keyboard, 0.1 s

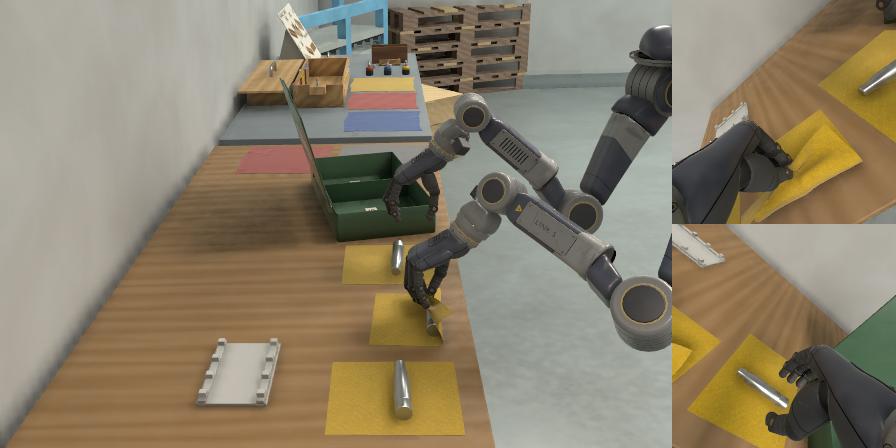R 137 590 1461, 1 100 0, -100 1 6, 50, tips 15 14 124, 21 79 126, 4 79 125, -12 80 122, -28 81 109. L 139 655 1229, -5 100 1, 99 5 -10, 0, tips 13 -43 125, 22 -51 126, 3 -51 125, -13 -47 122, -27 -49 109. Base. Camera 1542, -1 38 92, 100 4 0

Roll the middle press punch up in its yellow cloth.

L> a1 f1 l1
